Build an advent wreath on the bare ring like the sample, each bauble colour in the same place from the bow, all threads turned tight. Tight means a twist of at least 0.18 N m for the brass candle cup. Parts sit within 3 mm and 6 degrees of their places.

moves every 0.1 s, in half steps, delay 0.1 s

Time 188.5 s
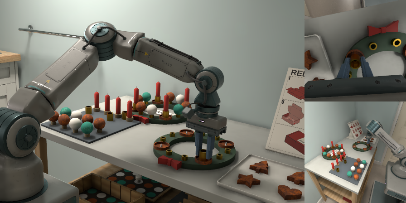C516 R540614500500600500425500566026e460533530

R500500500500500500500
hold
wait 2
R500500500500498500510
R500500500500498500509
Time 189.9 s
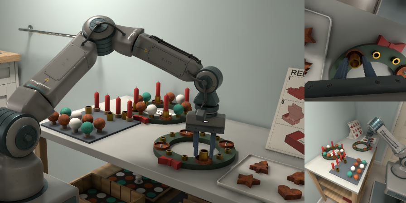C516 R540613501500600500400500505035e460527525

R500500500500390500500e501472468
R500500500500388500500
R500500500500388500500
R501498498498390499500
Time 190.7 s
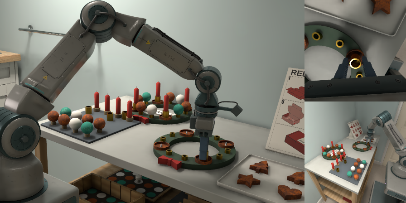C516 R540614501500600500495500400035e461516511

R500500500498388499500
R500500500498388499500
R500500500497390501500e506490471
R501500498500390500500
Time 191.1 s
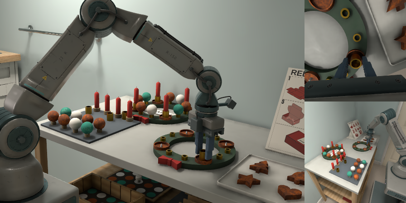C516 R540614500500600500567500426035e462513503

R500500500500390500500
R500498500498390499500
R500500500498390499500
R500500500498390499500e504494474
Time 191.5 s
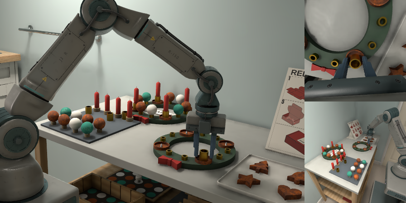C516 R540614501500600500600500495035e463511496

R500500500500390500500
R499500502497388501500
R500498500498390499500
R500498500500390500500
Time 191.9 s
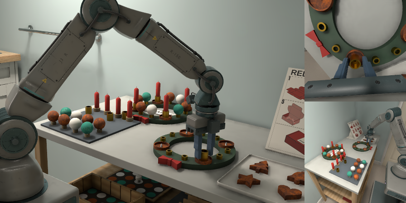C516 R540614501500600500574500567035e464510491

R500500500500394500500
R501500498498428499500
R500500500500470500500
hold
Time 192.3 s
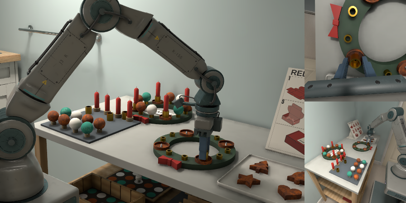C516 R540613501500600500531500595035e465509486

hold
hold
hold
R500500500500500500495
hold
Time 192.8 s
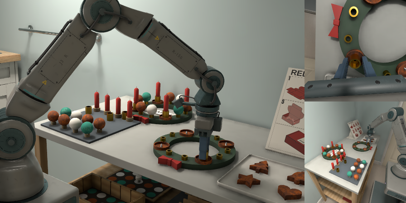C516 R540613501500600501532499595029e465509486

R500500500500500500495
hold
R500500500500500500495
hold
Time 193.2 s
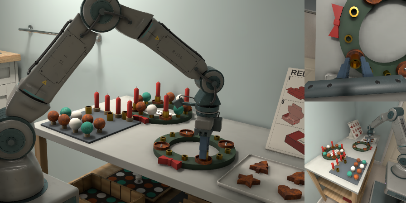C516 R540613501500600500532500595026e465509486

R500500500500520500495
R500500500500560500504e496502523
R500500500500594500500
R500500500500610500500
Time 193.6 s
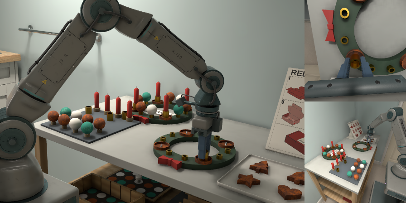C516 R540613501500600500563500577025e465510490

R500500500500612500500
R500500500503610499500
R500500500503610499500
R500500500500610500500e493508535
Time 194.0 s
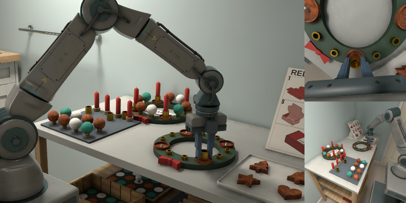C516 R540613501500600501600500510025e463511495

R500500500500610500500
R500500500500612500500
R500500500502612501500
R500500500502610501500e493514538
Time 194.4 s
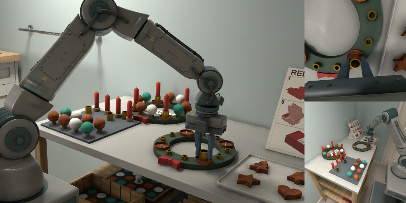C516 R540614500500600500577500436025e462513502

R499500502500610500500
R499500502500610500500
R499500502500610500500
R500500500501610498500
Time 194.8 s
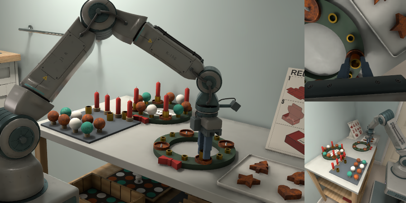C516 R540614500500600500510500400025e461516509

R500500500503612499500
R499500502503612499500e495524539
R499500502502610501500
R499500502502610501500
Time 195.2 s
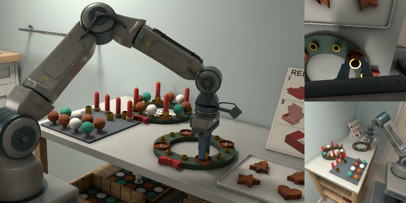C516 R540613500500600500436500423025e460520517

R499500502502610501500
R499500502500612500500
R499500502500612500500e498530538
R499500502500610500500
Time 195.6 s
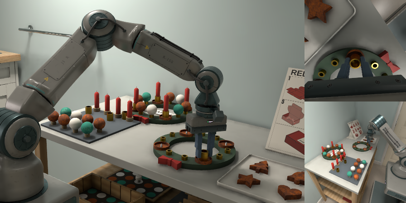C516 R540613500500600500400500491025e460526524

R499500502501610498500
R499500502501610498500e499534532
R499500502501592498500
R499500502500550500500
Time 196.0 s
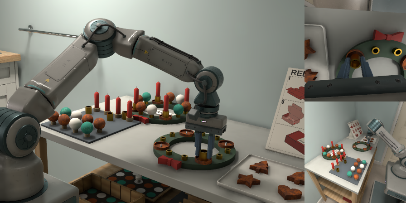C516 R540613500500600500420500560025e460532530

hold
hold
R500500500500500500500
hold
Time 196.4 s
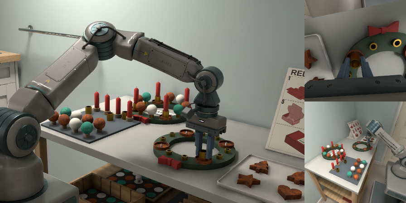C516 R540613500500600500425500566025e460533530

hold
hold
R500500500500500500500
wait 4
R500500500500500500510
hold
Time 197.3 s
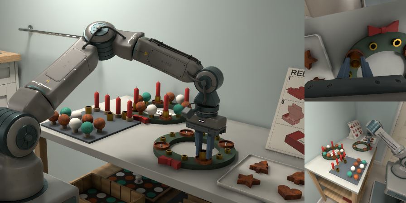C516 R540613500500600500425500566027e460533530

hold
hold
R500500500500474500500
R499500502500432500500
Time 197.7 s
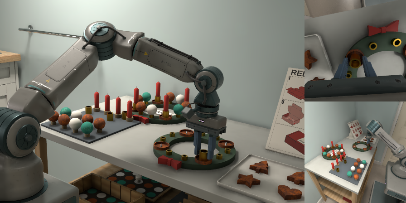C516 R540614501500600500421500562035e460532530

R500498500500402500500
R498498499498390499500e500470472
R501500498498388499500
R499500502500388500500
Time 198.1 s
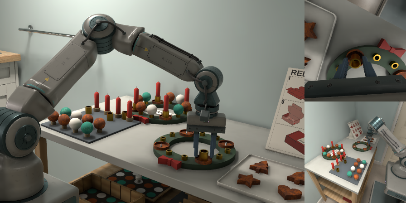C516 R540614501500600500400500493035e460526524

R501498498500390500500
R500498500498390499500e502476469
R500500500498390499500
R500500500497390501500
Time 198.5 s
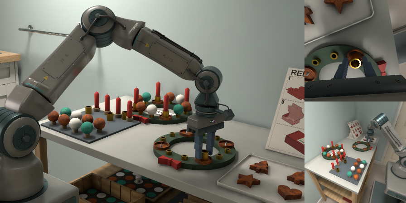C516 R540614501500600500434501425035e460520517

R499500497497390501500
R500500500500390500500
R500500500500390500500e503482467
R501498498500390500500
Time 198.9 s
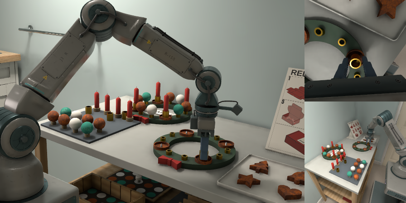C516 R540614500500600500506500400035e461516509

R499500502498388499500
R500500500498388499500
R500500500498390499500
R500498500497390501500
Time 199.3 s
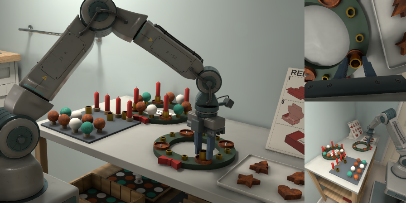C516 R540614501500600500575500434035e462512502

R500498500499390502500e505492473
R500500500500390500500
R500500500500390500500
R501498498498390499500
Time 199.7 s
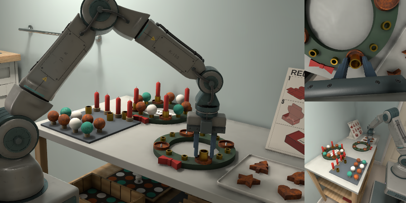C516 R540613501500600500600500507035e463511496

R500500500498390499500
R500502500498390499500
R500500500500412500500
R500498500500454500500
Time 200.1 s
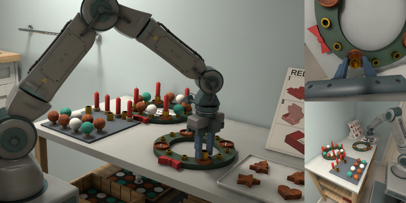C516 R540614500500600500570500572035e465510489

hold
R500500500
hold
hold
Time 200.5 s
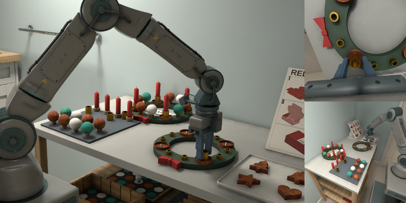C516 R540613501500600500565500576035e465509489

R500500500500500500495
hold
R500500500500500500495
hold
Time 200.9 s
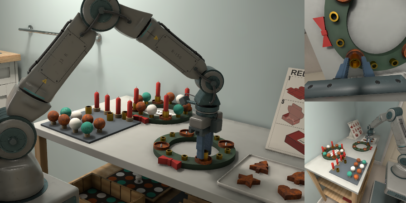C516 R540613500500600500565500576026e465509489

R500500500500500500495
hold
R500500500500508500495
R500500500500544500504
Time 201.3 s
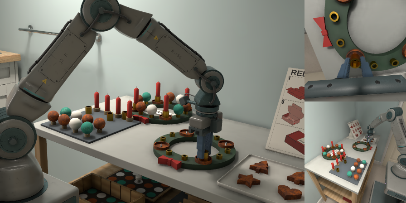C516 R540614500500600500567500574025e465509489

R500500500502584501500e494504529
R500500500503606499500
R500500500500610500500
R500500500500612500500
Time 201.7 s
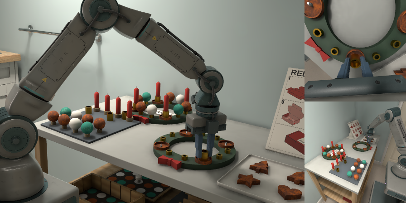C516 R540614500500600500599500517025e464510495

R500500500500612500500
R500500500501612498500
R500500500503612499500e493512535
R500500500502612501500
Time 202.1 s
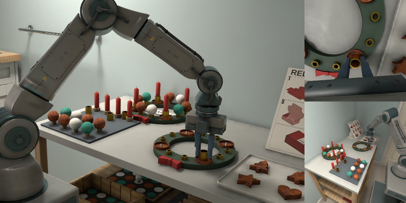C516 R540614500500600501581500442025e462512501

R500500500500612500500
R500500500500612500500
R500500500500612500500
R500500500502610501500
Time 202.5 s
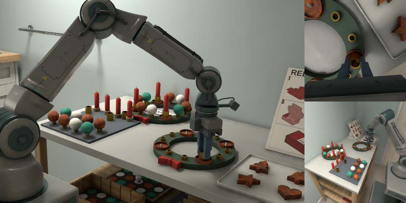C516 R540614500500600500515500401025e461515509

R500500500502610501500e497522540
R500500500500612500500
R500500500500608500500
R500500500500582500500
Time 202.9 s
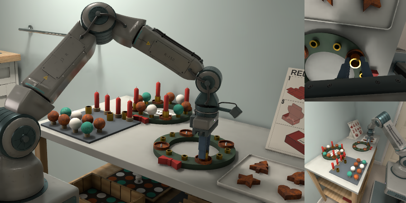C516 R540614501500600500441500419025e460520516

R500500500501554498500
R500500500501538498500
R500500500500536500500
R500500500500536500500
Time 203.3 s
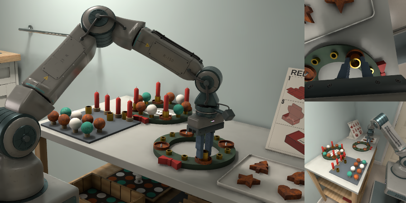C516 R540614501500600500418500443025e460522519

R500500500500536500500
R500500500500528500500
R500500500500490500500
hold
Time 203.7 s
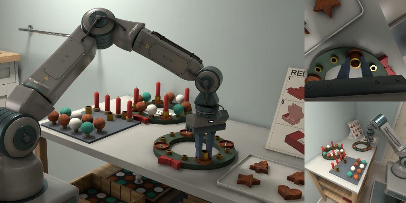C516 R540614501500600500412500453025e460522520

R500500500500488500500
hold
hold
R500500500500506500500
R500500500500514500500
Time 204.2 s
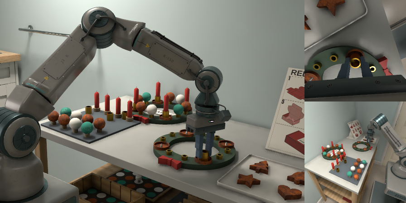C516 R540614501500600500413500450024e460522519

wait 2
R500500500
hold
R500500500500504500511
R500500500500502500500
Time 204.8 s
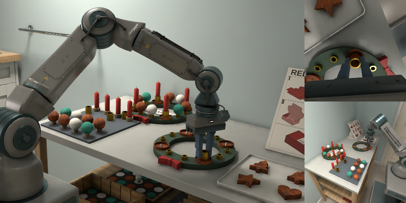C516 R540614501499600500411499454024e460522520

R500498500500500500500
R500486500
R496472502500498500500
R481462519500486500500
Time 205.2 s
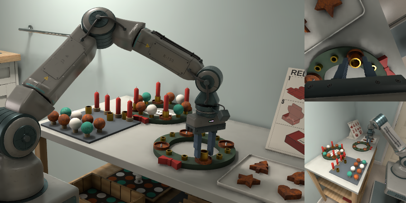C516 R540612501499600500411499454035e459521519

R467462539501474498500
R455470552500466500500
R450480556500462500500e445472506
R449484558500460500500
